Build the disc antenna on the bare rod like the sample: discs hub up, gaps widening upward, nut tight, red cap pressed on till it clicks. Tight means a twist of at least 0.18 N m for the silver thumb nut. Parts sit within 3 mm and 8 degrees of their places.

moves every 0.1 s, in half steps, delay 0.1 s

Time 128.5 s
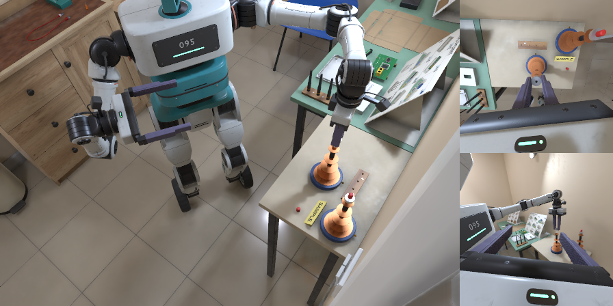C555 R459669410594507532530524408128e377728423 L567713406500600500453500412025e575662479

hold
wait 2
L498502500
L498506500
L500512500
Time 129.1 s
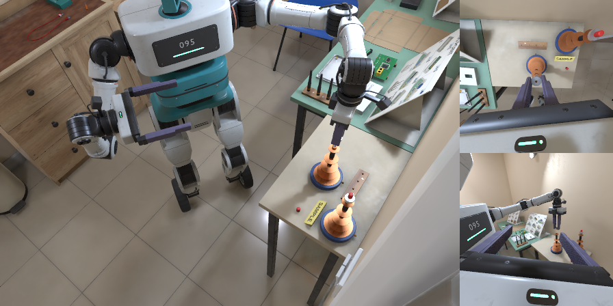C555 R459668410594507532530524408128e377728423 L567712406500600500453500412025e575661478

L500514500
L500510500
hold
hold
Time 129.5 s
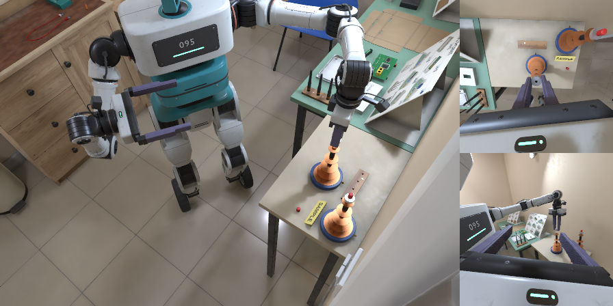C555 R459668410594507532530524408128e377728423 L566714406500600500453500412025e575662479

hold
L500508500
L500518500
L500524500
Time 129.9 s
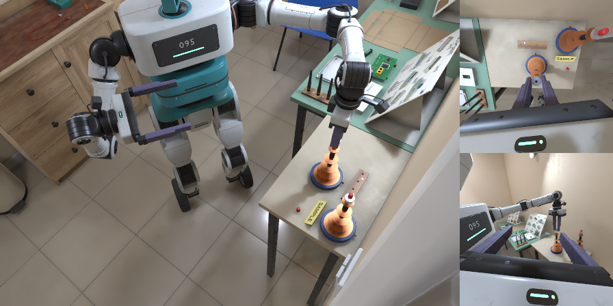C555 R459668410594507532530524408128e377728423 L566715406500600500453500412025e575663479

L500522500
hold
L500504500
hold
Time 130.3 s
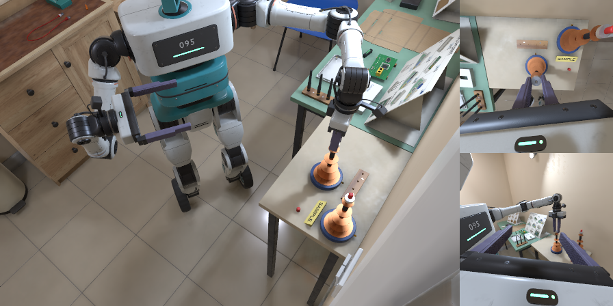C555 R459668410594507532530524408128e377728423 L566719406500600500453500412025e575664479

hold
L500500498498546500500
L500500498498592502500
L500500498500608502500
L500500498500610502500
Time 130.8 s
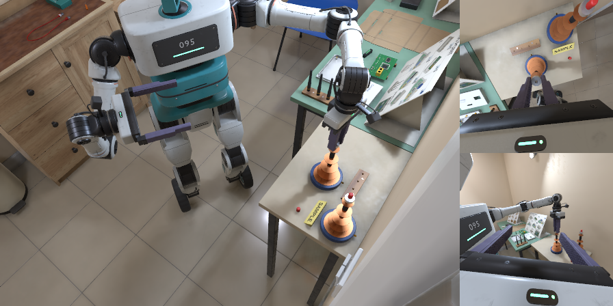C555 R459668410594507532530524408128e377728423 L566719406500600500420500440025e575665479

L500500498498610502500
L500500498498610500500
L500500500498610502500
L500500500500610502500
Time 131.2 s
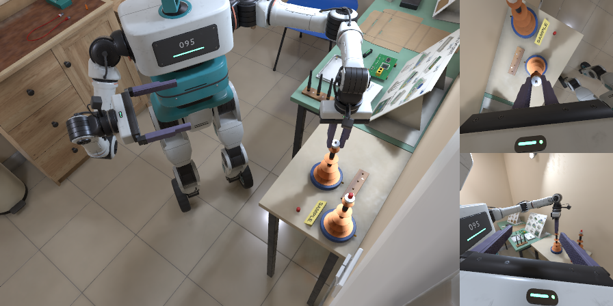C555 R459668410594507532530524408128e377728423 L566719406500600500402500519025e575665479

L500500500500610500500e500494500
L500500500500608500500
L500500500500608502500
L500500500500610502500
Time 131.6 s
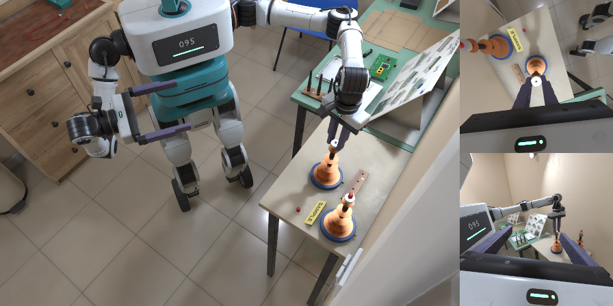C555 R459668410594507532530524408128e377728424 L566719406500600500447500585025e575665479

L500500500500610500500
L500500500500610500500
L500500498502610500500
L500500498502608500500
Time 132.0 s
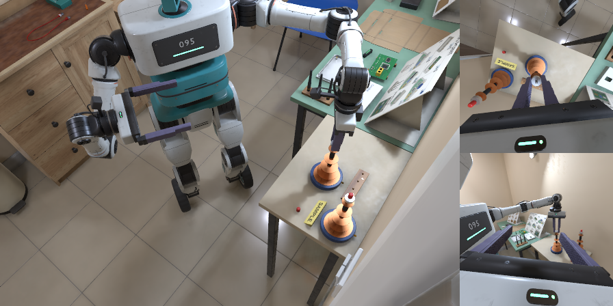C555 R459668410594507532530524408128e377728424 L566719406500600500537500593025e575665479

L502500500500608500500
L502500500500610500500
L500500498500610500500
L500500498500602500500
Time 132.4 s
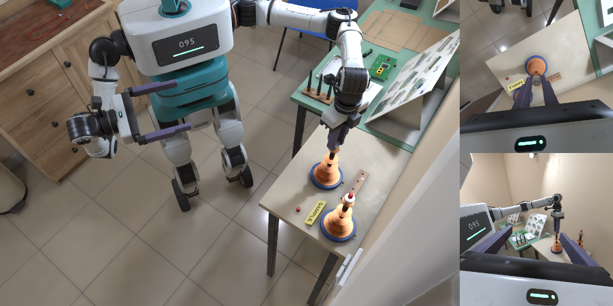C555 R459668410594507532530524408128e377728424 L566719406500600501589500546025e575665479

L500500498500564500500
hold
hold
L500500498500500500500
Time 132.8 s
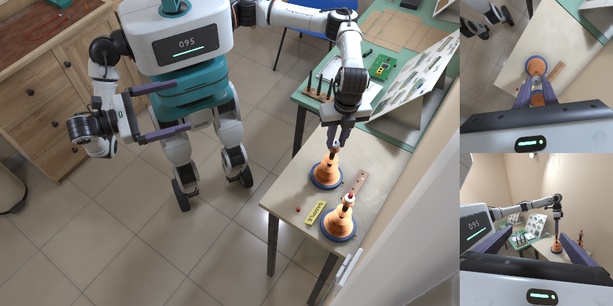C555 R459668410594507532530524408128e377728424 L566719406501600501600499509025e575665479

hold
L500500498500500500510
L500500498498500500509
hold
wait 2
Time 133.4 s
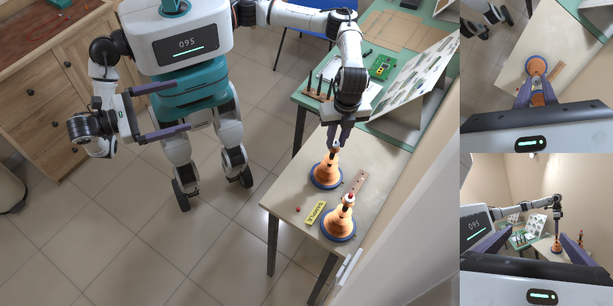C555 R459668410594507532530524408128e377728424 L566719406501600500600499508031e575665479

L500500500
L500500502500492500500
L500500502500454500500e500492500
L500500500500414500500
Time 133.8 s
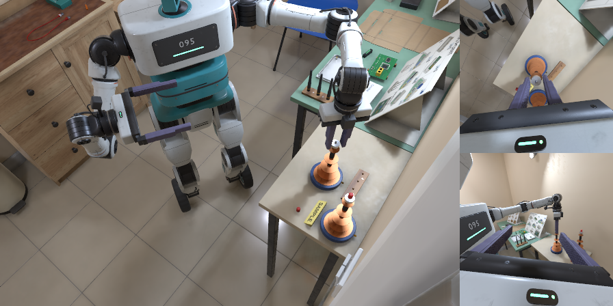C555 R459668410594507532530524408128e377728424 L566719406501600500599499515034e575665479

L500500500500396500500
L500500500500392500500
L500500500500392500500
L500500500500392500500
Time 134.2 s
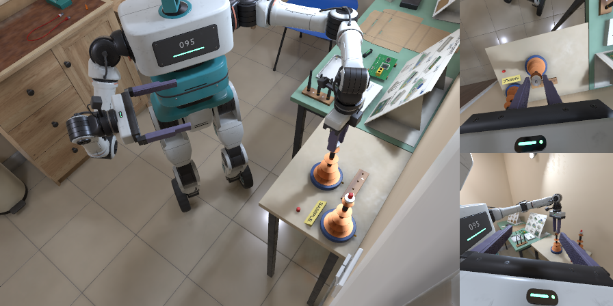C555 R459668410594507532530524408128e377728423 L567719406501600500560499580034e575665479

L500500500500392500500
L500500500500392500500
L500502500500392500500
L500502500500392500500
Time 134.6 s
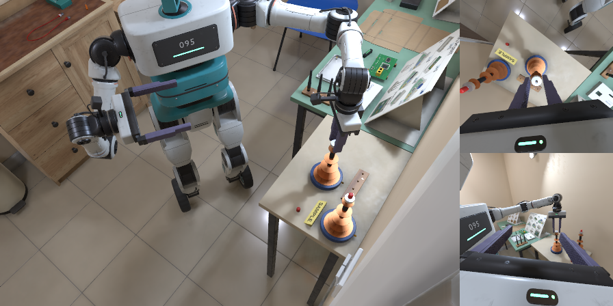C555 R459668410594507532530524408128e377728423 L567719406500600500483500598034e575665479

L500500500500392500500e500492500
L500500500500392500500
L500498500500392500500
L500500500500392500500
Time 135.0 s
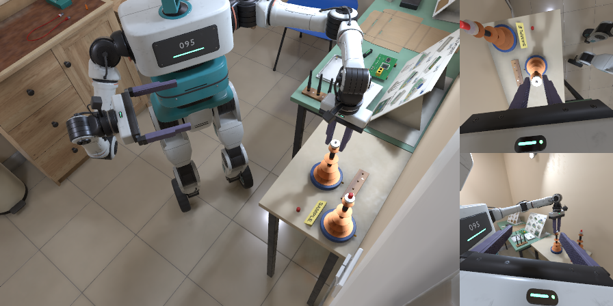C555 R459668410594507532530524408128e377728423 L566719406499600500411499546034e575665479

L500500500500390498500
L500500500500392498500
L498500500500392500500
L500500500500392500500
